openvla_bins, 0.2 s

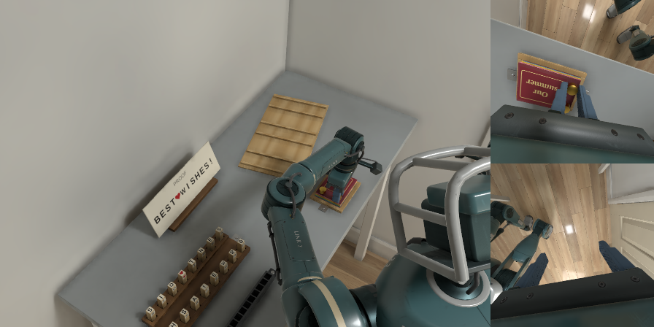R 579 107 1301, 0 69 72, 56 -60 57, 95. L 263 88 1455, 0 70 72, -49 63 -61, 19. Base. Camera 1155, 0 -69 -72

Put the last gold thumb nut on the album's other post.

128 128 128 128 128 128 221 128 128 128 128 188 191 0 128 128 128
